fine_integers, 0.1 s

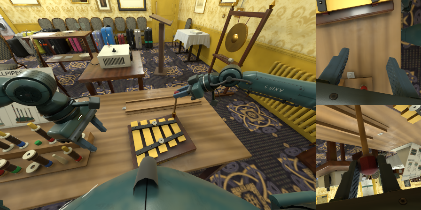R 497 -129 206, 41 67 -62, -86 50 -3, 29. L 310 184 176, -3 -26 -97, -99 16 -1, 60. Base. Camera 111 -6 502, 73 -6 -69, -8 -100 0
49708,-12854,20564,-11575,19837,5219,2912,30971,18408,17605,19019,-22401,2608,5991,0,0,0

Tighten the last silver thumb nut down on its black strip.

49716,-12855,20469,-11573,19913,5288,2778,30982,18401,17595,19018,-22400,2603,5991,-12,2,0
